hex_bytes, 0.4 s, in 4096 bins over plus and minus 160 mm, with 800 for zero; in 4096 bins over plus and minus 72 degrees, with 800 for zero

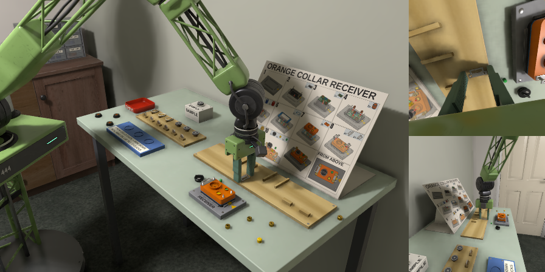R 107 578 856, 0 100 0, -78 0 -63, 41. Camera 1410, -1 46 89, 100 1 0

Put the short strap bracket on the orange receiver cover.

801801818800800800FF9
